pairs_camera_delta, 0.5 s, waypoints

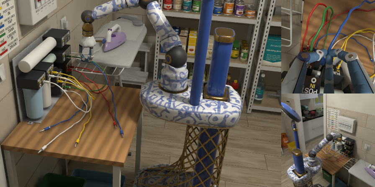R -299 -190 2079, -8 87 49, -36 43 -83, 2, tips 0 -11 146, 8 5 145, -2 5 143. Base. Camera 1075, 4 -88 -48

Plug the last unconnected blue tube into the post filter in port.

position x=-52 y=-6 z=+14 rotation rx=+0.7 ry=-5.3 rz=-2.5 grip=+9 thumb thumb_x=+0 thumb_y=+20 thumb_z=-12 index index_x=-21 index_y=-13 index_z=-16 middle middle_x=+16 middle_y=-13 middle_z=-13
